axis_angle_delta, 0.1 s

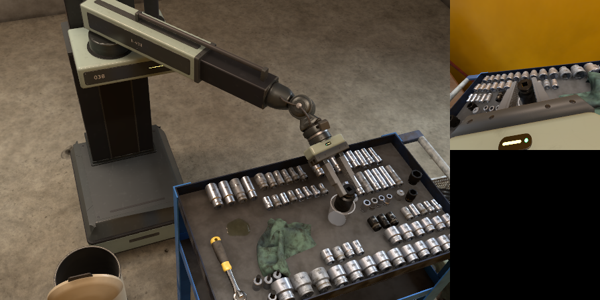R 855 484 1031, 90 18 -39, 20 -98 1, 35. Camera 1470 -147 2063, -61 26 -75, 33 94 5

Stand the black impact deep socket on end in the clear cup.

position: -0.1 -0.1 -2.6; rotation: 0.18 -0.98 0.10 0.4; gripper: 0.0
